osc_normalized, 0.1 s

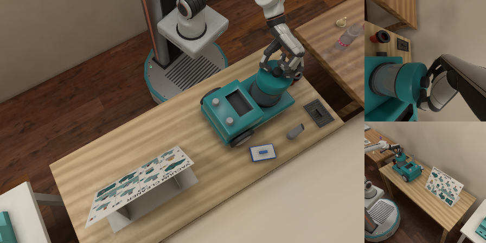R 614 -108 263, 21 -61 -77, 94 33 0, 28, tips 23 32 154, 23 101 156, 9 62 97, -13 58 84, -30 56 77. Base. Camera 715 -697 1133, -26 22 -94, 73 69 -4

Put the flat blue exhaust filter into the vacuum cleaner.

[0.004, 0.001, 0.011, 0.000, 0.000, 0.000, 0.59, 0.000, 0.000, 0.000, 0.000, 0.000, 0.000, 0.000, 0.001, 0.008, 0.001, -0.006, 0.002, -0.003, -0.008, -0.001, 0.000, 0.000, 0.000]
